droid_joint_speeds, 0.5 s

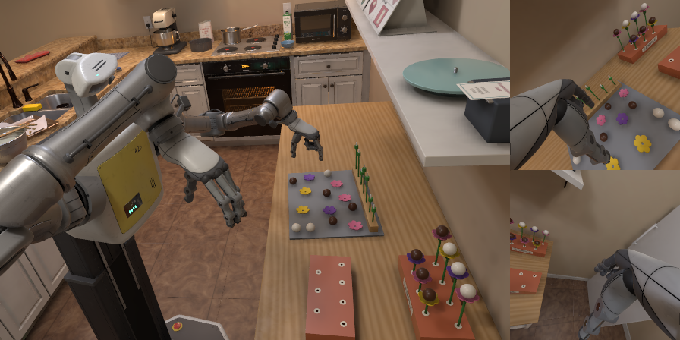R joints 111 76 -65 120 -88 103 -95, 464 -198 1348, 0 0 -100, 95 -32 0, 104, tips 9 -10 133, 25 112 135, 7 113 135, -11 113 131. L joints -4 63 12 128 55 -80 28, 500 499 1045, -1 0 -100, -100 0 1, 60, tips 10 2 134, 16 -101 136, 6 -47 81, -11 -43 72. Torso joints 799. Base. Camera 755 -712 1776, -31 79 -53, 95 30 -11

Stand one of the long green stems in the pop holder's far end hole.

[0.00, 0.00, 0.00, 0.01, 0.00, 0.00, 0.00, 0.00, 0.000, 0.000, 0.000, 0.000, 0.000, 0.000, 0.000, 0.000, 0.000, 0.000, 0.000, 0.000, 0.67, -0.11, -0.55, -0.69, -0.18, 0.12, -0.07, 0.69, 0.005, -0.034, 0.001, 0.000, 0.027, 0.001, 0.000, 0.000, 0.000, 0.000, 0.000, 0.000, 0.000, 0.000, 0.000, 0.000]
